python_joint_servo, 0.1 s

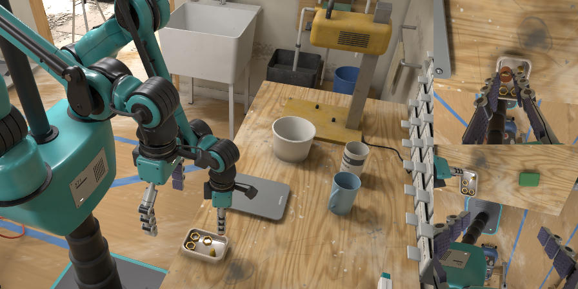R joints 5 9 120 0 90 -5, 473 -218 382, 0 0 -100, 0 -100 0, 116. L joints -20 53 156 0 90 40, 521 1 107, 0 0 -100, 34 -94 0, 23. Torso joints 365. Camera 739 -682 974, -25 74 -63, 95 33 0
right.servo_j([0.087, 0.162, 2.087, -0.001, 1.570, -0.087])
right.gripper.move(0.116)
left.servo_j([-0.348, 0.933, 2.716, -0.003, 1.569, 0.694])
left.gripper.move(0.023)
torso.move(0.365)

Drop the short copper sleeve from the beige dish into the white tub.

left.servo_j([-0.256, 0.861, 2.684, -0.002, 1.569, 0.603])
left.gripper.move(0.019)
